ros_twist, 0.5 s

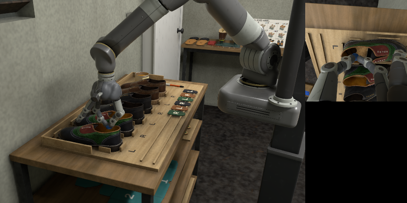R 522 354 126, 1 0 -100, 98 20 1, 3, tips 0 -14 176, 30 113 167, 0 12 178, -30 110 167. Base. Camera -135 1151 641, 46 -80 -39, -86 -50 2

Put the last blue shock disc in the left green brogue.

twist: {linear: {x: 0.000, y: 0.001, z: -0.064}, angular: {x: 0.00, y: 0.01, z: 0.00}}
gripper: {position: 0.000}
thumb: {thumb_x: 0.000, thumb_y: 0.000, thumb_z: 0.000}
index: {index_x: 0.000, index_y: 0.003, index_z: -0.002}
middle: {middle_x: 0.000, middle_y: 0.001, middle_z: 0.002}
ring: {ring_x: 0.000, ring_y: 0.007, ring_z: -0.003}
cmd_vel: {linear: {x: 0.000, y: 0.000}, angular: {z: 0.000}}
